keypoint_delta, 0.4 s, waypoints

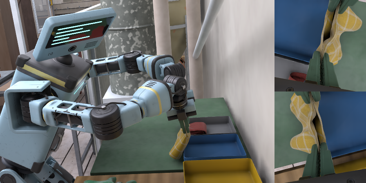R 140 581 1284, 18 96 20, 98 -17 -8, 3. L 153 581 1375, 16 96 -22, -98 18 8, 4. Base. Camera 720, -3 30 95, 100 9 0

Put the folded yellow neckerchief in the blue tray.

R574562495504499500513496499 L557563495544492498534487499 B500500500
